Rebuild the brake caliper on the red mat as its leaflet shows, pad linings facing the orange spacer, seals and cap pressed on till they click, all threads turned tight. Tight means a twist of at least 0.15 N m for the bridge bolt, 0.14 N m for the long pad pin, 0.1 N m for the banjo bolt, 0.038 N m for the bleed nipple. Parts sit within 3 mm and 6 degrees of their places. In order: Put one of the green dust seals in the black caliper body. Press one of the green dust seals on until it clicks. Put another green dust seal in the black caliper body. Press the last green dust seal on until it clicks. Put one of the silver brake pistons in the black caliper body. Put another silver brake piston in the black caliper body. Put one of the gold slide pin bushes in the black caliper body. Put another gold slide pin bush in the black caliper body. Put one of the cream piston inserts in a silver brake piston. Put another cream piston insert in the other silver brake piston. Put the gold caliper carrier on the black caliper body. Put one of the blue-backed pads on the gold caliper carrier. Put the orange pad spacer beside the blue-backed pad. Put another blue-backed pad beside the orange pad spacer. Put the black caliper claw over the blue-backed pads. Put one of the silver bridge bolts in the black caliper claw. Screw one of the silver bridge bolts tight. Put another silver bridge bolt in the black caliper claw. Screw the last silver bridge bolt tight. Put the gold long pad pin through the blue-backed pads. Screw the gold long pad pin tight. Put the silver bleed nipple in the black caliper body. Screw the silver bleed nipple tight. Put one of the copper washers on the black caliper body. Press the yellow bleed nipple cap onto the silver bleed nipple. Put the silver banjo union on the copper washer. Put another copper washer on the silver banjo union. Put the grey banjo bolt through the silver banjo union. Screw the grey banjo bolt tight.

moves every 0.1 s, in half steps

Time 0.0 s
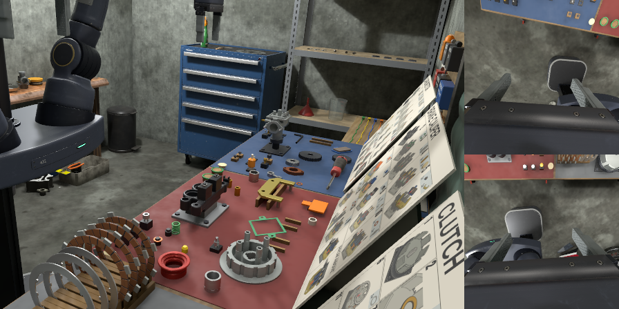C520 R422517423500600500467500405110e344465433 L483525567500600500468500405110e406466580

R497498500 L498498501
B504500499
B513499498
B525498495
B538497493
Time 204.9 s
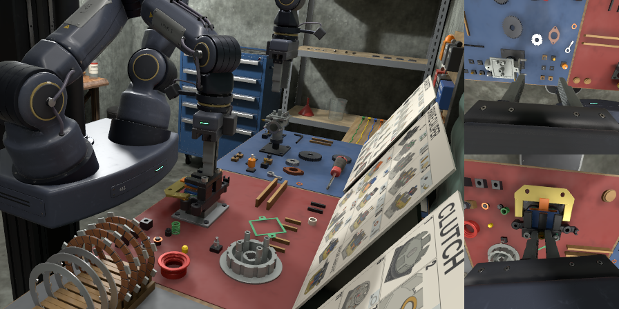C520 R494579440500600499523501597012e442495493 L535549523500600500460500408060e466465551

hold
R496500498498500501500
hold
hold
R496500498500500500510
R496500498500500500505
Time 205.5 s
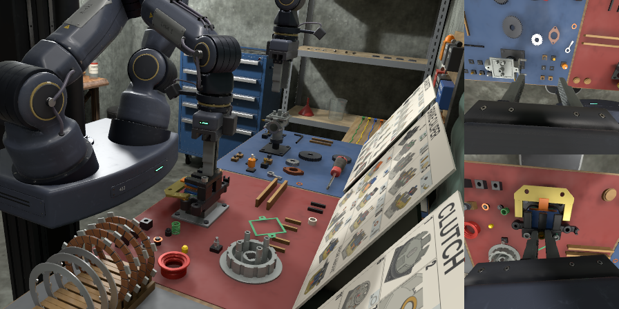C520 R494579440500600499525501597012e442495494 L535549523500600500460500408060e466465551

hold
hold
R497500500
hold
R497498500500492500500
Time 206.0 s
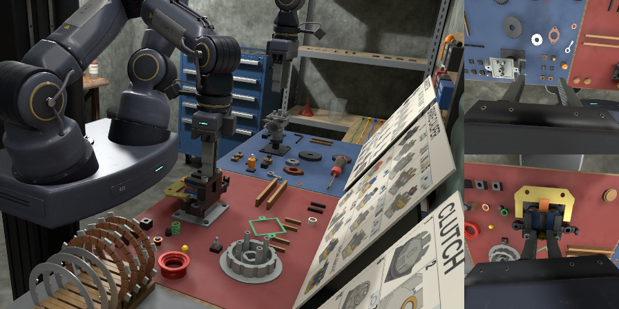C520 R494579440499600499524501597017e442495494 L535549523500600500460500408060e466465551

R497496500500450500500e494484492
R499494498500406500500
R499496498500384500500
R497498500500382500500e486452456
R497498500500382500500
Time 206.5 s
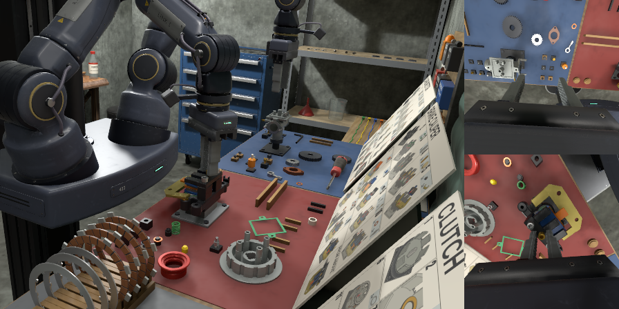C520 R494579440500600498438502579017e440486486 L535550523500600500460500408060e466465551

R497498500500382500500
R498498501502378499500e493454444
R497498500500380500500
R497498500500382500500
R497498500500380500500
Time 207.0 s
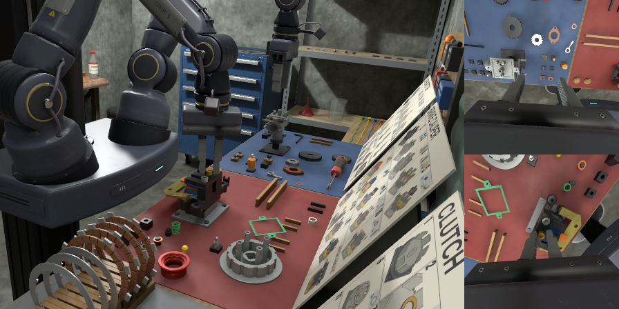C520 R494578440501600500401501488017e437474470 L535549523500600500460500408060e467465551

R497498500500382500500e498472438
R497500500500382500500
R497500500500382500500
R497498500500382500500
R497498500500382500500e503488444
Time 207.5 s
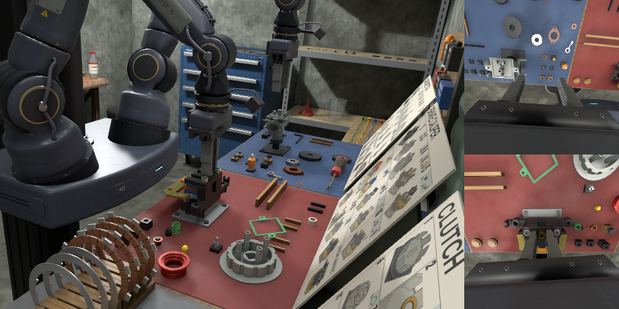C520 R494578440501600501477501403017e437467452 L535549523500600500460500408060e466465551

R497498500500382500500
R497498500500380500500
R497498500500380500500
R497500500500382500500e506498457
R497500500500380500500
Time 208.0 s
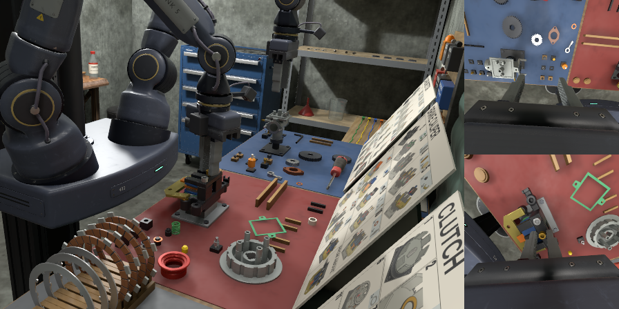C520 R494578440499600501570501428017e438465439 L535549523500600500460500408060e466465551

R497498500500380500500
R498498497500388500500
R499498498500414500500e503502476
R497500500500442500500
R496500501500458500500
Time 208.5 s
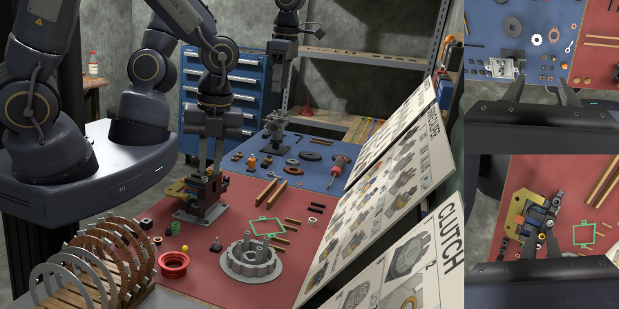C520 R494579440498600500599502513017e439465430 L535549523500600500460500408060e466465551

R497498500500462500500
R497498500500462500500
R499500498500456500500
R499500498500428500500
R497498500500398500500
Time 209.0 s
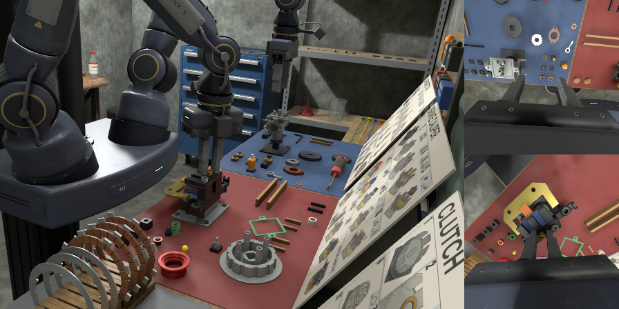C520 R494579440498600499584502554017e440466425 L535549523500600500460500408060e466465551

R497498500500384500500e501504470
R497498500502382499500
R497500500500380500500
R499500498500388500490
R500500500500430500500
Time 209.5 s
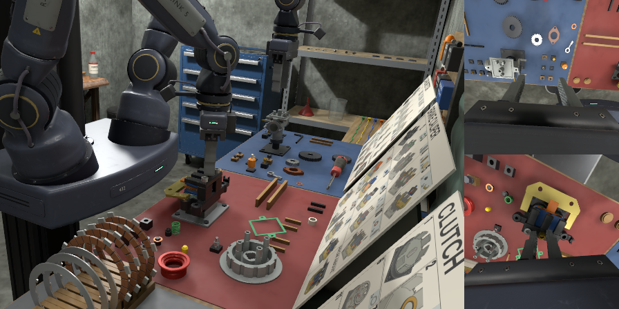C520 R494579440500600498486502599015e441468416 L535549523500600500460500408060e466465551

R498498501502476499500
R497498500
R497498500500508500500e500496510
R497498500500550500500e499494523
R497498500500594500500
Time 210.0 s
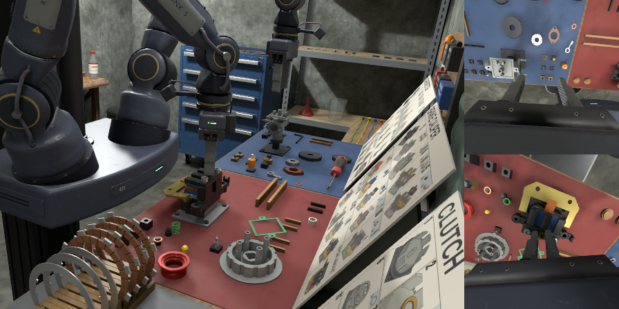C520 R494579440500600499506501600012e441467417 L535549523500600500460500408060e466465551

R497498500500614500500
R497498500500620500500
R497498500500620500500
R497498500498620501500e497494541
R497498500498620501500
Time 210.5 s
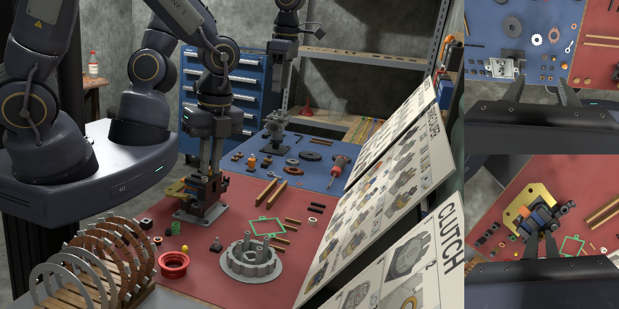C520 R494579440499600500592501538012e440466426 L535549523500600500460500408060e466465551

R497498500500620500500
R496498501500618500500
R496498501500618500500e496498547
R496498501500622500500
R496498501498620501500
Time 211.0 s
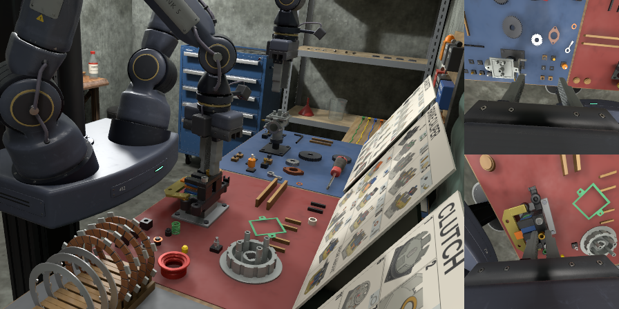C520 R494579440500600501574501433012e438465437 L535549523500600500460500408060e466465551

R496498501500620500500
R496500501500618500500e497504551
R496500501501616502500
R496500501501618502500
R496500501500620500500e499514562
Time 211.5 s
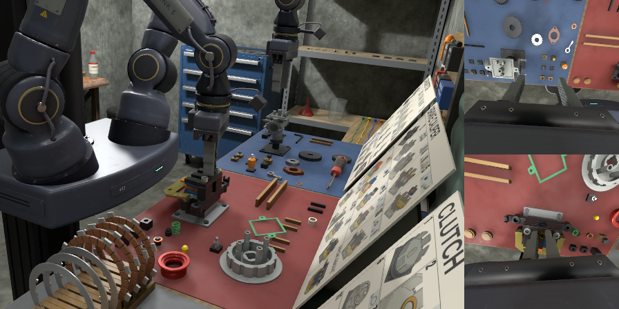C520 R494579440501600501472501404012e437466450 L535549523500600500460500408060e466465551

R496500501500618500500
R496500501500616500500
R496500501500620500500e501526568
R496500501500622500500
R496500501500618500500e505536567
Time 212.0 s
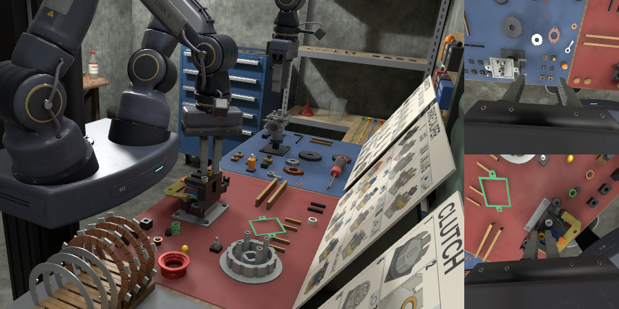C520 R494579440501600500401501483012e437472468 L535549523500600500460500408060e466465551

R497500500502620499500
R496500498500620500500e509544565
R496500498500620500500
R496500498500620500500
R496500498500620500500e512552555
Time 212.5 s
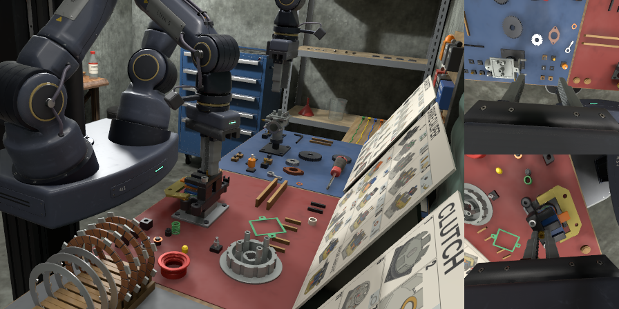C520 R494579440501600499441501581011e439483484 L535549523500600500460500408060e466465551

R496500498500622500500
R493500497498620501500
R494500499498612501500
R494500499498570501500e510536525
R494500499500524500500
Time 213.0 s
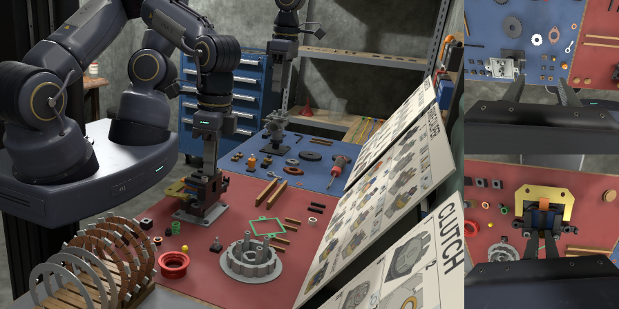C520 R494579440500600498524502597011e442496494 L535549523500600500460500408060e466465551

hold
hold
R494500499500500503510
R494500499500498503506
hold
hold
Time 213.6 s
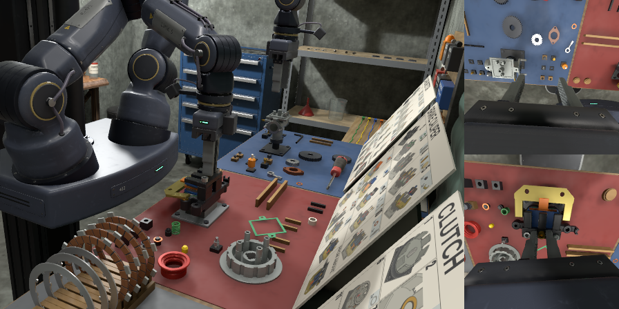C520 R494579440500600498524502597020e442496494 L535549523500600500460500408060e466465551

R496500498500500500500
hold
R497498500500472500500
R497498500500424500500
R497498500500392500500e489454466
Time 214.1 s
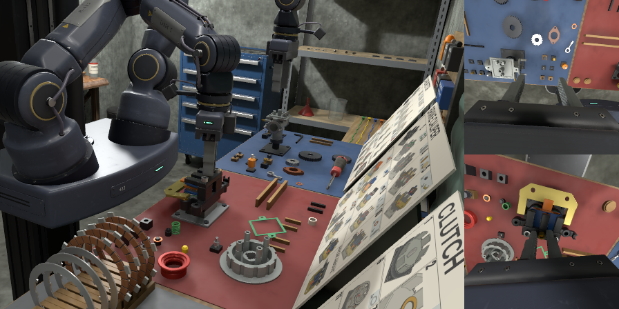C520 R494579440500600498499502600017e441493492 L535549523500600500460500408060e466465551

R499500498500382500500
R499500498500380500500
R499498498500380500500e491454448
R497498500500382500500
R497498500500380500500
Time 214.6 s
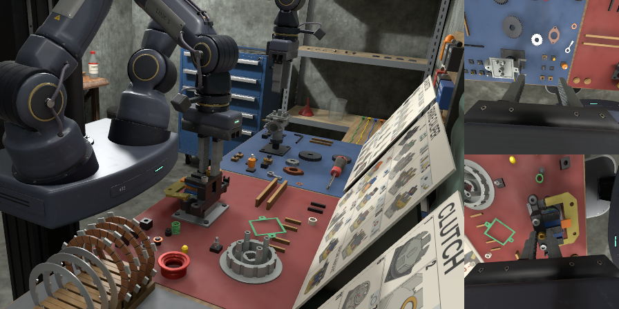C520 R494579440501600499410502544017e438480479 L535550523500600500460500408060e466465551

R497498500500380500500e495460440
R497498500500380500500
R497498500500382500500
R497498500500382500500
R497498500500382500500e500478441
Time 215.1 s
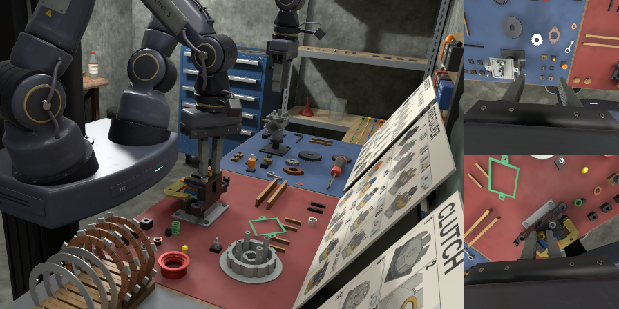C520 R494579440502600501422502438017e437470461 L535549523500600500460500408060e466465551

R496498501500380500500
R497498500500384500500
R497500500500382500500
R497500500500382500500e506492449
R497498500498380501500
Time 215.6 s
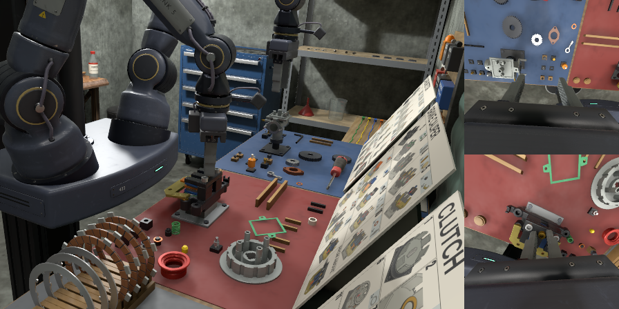C520 R494579440500600502511501401017e438466445 L535549523500600500460500408060e466465551

R497498500498380501500
R497500500500382500500
R497500500500380500500e504500456
R496498498500382500500
R497498500500382500500
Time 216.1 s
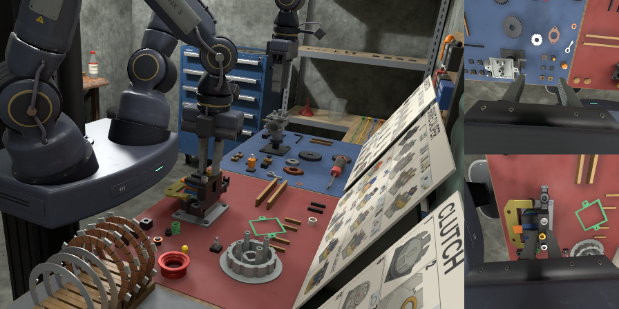C520 R494579440499600500597501477017e439465433 L535549523500600500460500408060e466465551

R499498498500380500500e505504462
R497500500500382500500
R497500500500380500500
R497498500500382500500e504506468
R499498498500380500500
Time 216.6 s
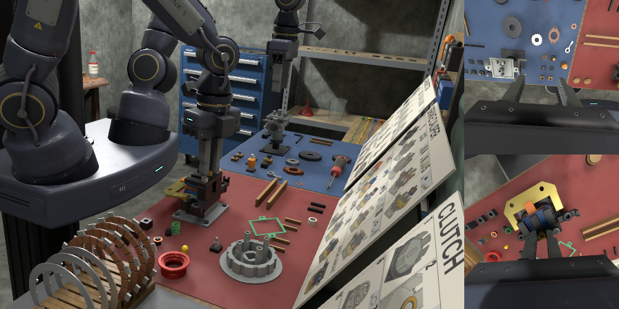C520 R494579440499600499563502578017e440466423 L535549523500600500460500408060e466465551

R497500500500382500500
R497500500500382500500
R497498500500406500490e502506479
R499498498500454500500
hold
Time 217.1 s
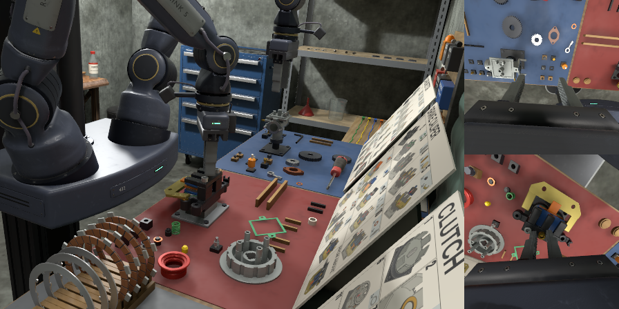C520 R494579440500600498481502598016e441468416 L535549523500600500460500408060e466465551

hold
hold
hold
R497500500500528500500
R497500500500574500500
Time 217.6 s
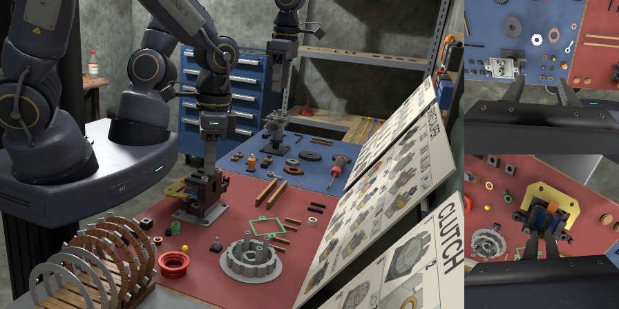C520 R494579440500600498496502600012e441468417 L535549523500600500460500408060e466465551

R497500500500606500500
R497500500500620500500
R497500500500622500500e496492539
R497500500500618500500
R497500500500618500500
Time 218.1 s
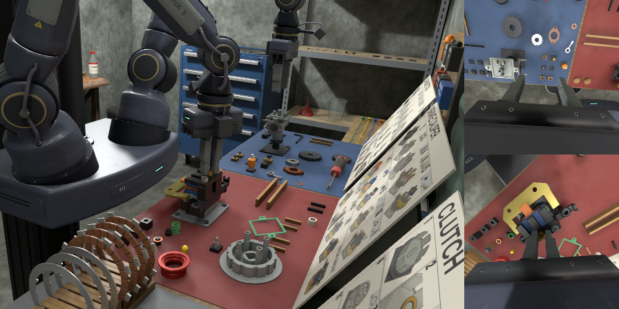C520 R494579440499600500587501549012e440466425 L535549523500600500460500408060e466465551

R496500498500618500500
R496500498500620500500e495496542
R496500498498622501500
R494500499498620501500
R494500499498618501500
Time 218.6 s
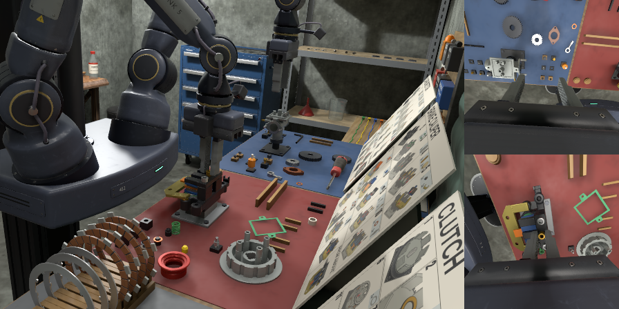C520 R494579440499600501581501442012e439465435 L535549523500600500460500408060e466465551

R494500499500620500500e498502550
R496500501500618500500
R496500501500620500500
R496500501500618500500
R496500501501620502500e499514562
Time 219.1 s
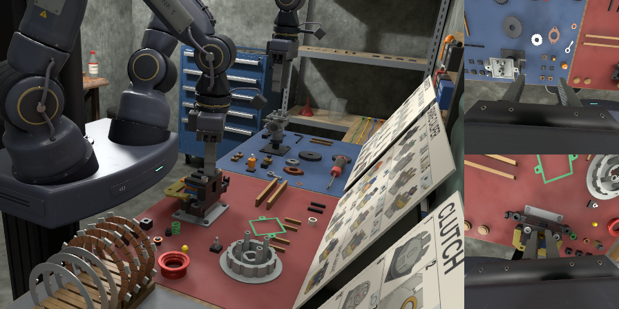C520 R494579440501600501483501401012e437466448 L535549523500600500460500408060e466465551

R496500501501620502500
R496500501500618500500
R496500501500618500500
R496500501500620500500e505528570
R496500501500620500500
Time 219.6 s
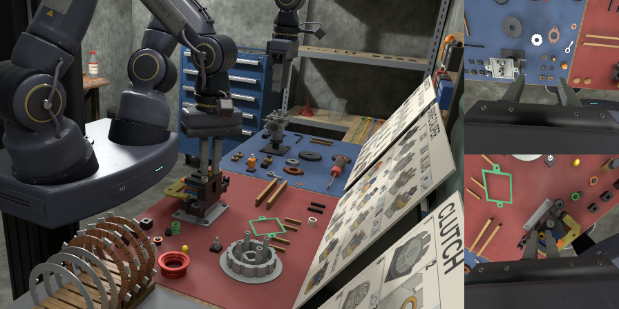C520 R494579440502600500408502462012e437472466 L535549523500600500460500408060e466465551

R496500501500618500500
R497500500500620500500e507544566
R497500500500620500500
R497500500500622500500
R497500500500618500500e512550555
